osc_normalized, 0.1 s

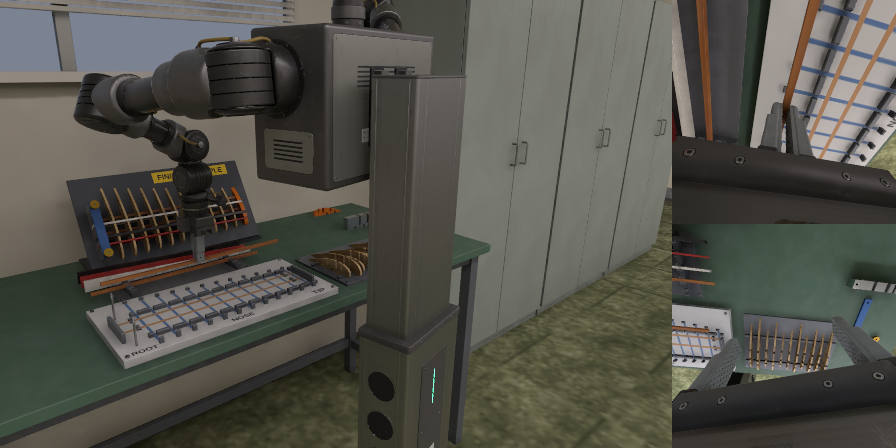R 492 -386 1139, 0 0 -100, 13 -99 0, 110. L 462 86 923, 0 0 -100, -98 20 0, 7. Base. Camera -561 812 1383, 59 -75 -29, -79 -62 0

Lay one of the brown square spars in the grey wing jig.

[0.000, 0.000, 0.000, 0.000, 0.000, 0.000, -1.00, -0.133, 0.030, 0.002, 0.000, 0.000, 0.000, 1.00, 0.000, 0.000, 0.000]
